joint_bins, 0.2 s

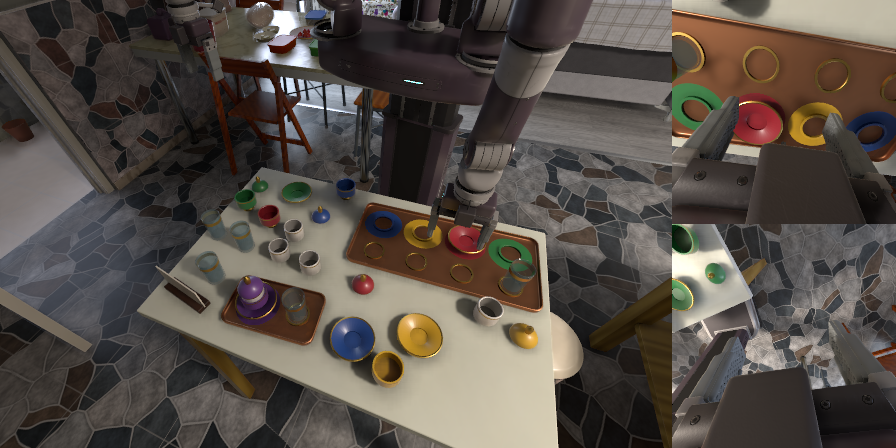R joints 53 15 28 102 0 35 -53, 277 -474 1099, 0 0 -100, 0 -100 0, 94. L joints 19 39 43 109 3 -10 -11, 293 272 899, -1 1 -100, 20 -98 -1, 94. Torso joints 857. Base. Camera 794 314 1433, -54 -40 -74, -56 83 -4

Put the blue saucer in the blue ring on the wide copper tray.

128 128 128 128 128 128 128 255 110 134 117 106 122 156 160 255 128 128 128 128
